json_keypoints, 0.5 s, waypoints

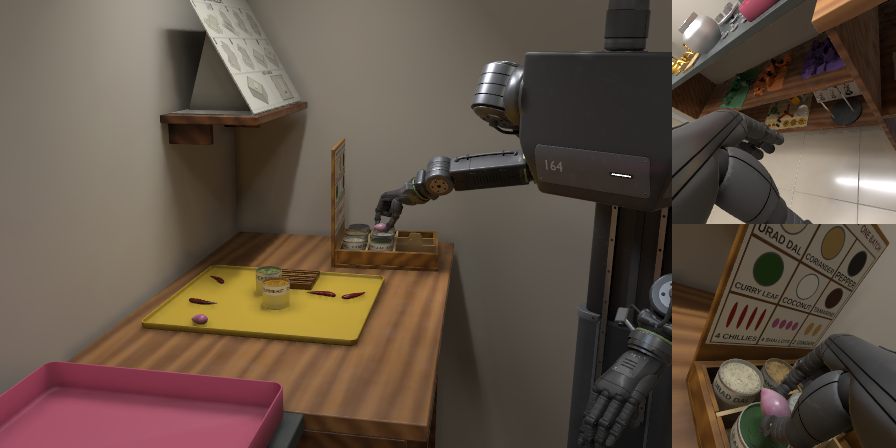R -38 -623 102, 23 -27 -93, -10 -96 26, 10, tips 12 23 105, 13 55 106, 6 37 55, -9 35 50, -18 34 45. L 266 150 4, 0 0 -100, -98 18 0, 81, tips 13 10 103, 18 -89 104, 3 -90 105, -11 -90 102, -24 -88 86. Base. Camera 1141 583 521, -63 -74 -24, -76 65 0
{"right": {"points": [-65.5, -590.2, 214.5, -36.6, -608.9, 98.6, -39.6, -637.5, 106.3], "thumb": [12.3, 23.4, 104.6], "index": [12.8, 54.8, 105.7], "middle": [5.7, 36.7, 54.9], "ring": [-8.5, 34.6, 49.8], "little": [-18.3, 34.4, 44.7]}, "left": {"points": [266.1, 149.2, 123.6, 216.9, 158.5, 3.4, 316.0, 140.8, 3.7], "thumb": [12.6, 10.3, 103.3], "index": [17.7, -89.0, 104.3], "middle": [3.3, -89.5, 105.3], "ring": [-10.6, -90.1, 102.1], "little": [-23.7, -87.9, 85.7]}, "base": [0.0, 0.0, 0.000]}

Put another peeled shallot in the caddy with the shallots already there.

{"right": {"points": [-169.8, -606.8, 196.5, -139.8, -622.7, 81.0, -140.7, -642.2, 85.1], "thumb": [13.7, 32.6, 102.8], "index": [13.9, 46.4, 103.7], "middle": [5.6, 36.7, 54.9], "ring": [-8.6, 34.7, 49.7], "little": [-18.1, 34.5, 44.6]}, "left": {"points": [266.3, 149.1, 123.6, 217.0, 158.6, 3.6, 316.1, 140.9, 3.7]}, "base": [0.0, 0.1, 0.000]}
